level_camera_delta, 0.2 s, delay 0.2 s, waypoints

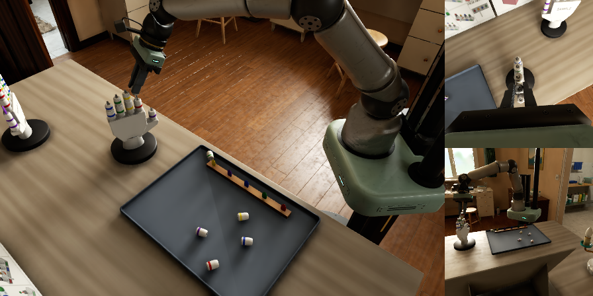R -234 521 752, -44 87 -23, -47 0 88, 17. Base. Camera 743, 0 71 70, 100 -1 0

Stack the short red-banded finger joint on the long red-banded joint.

R500518500499499499483 B500500500
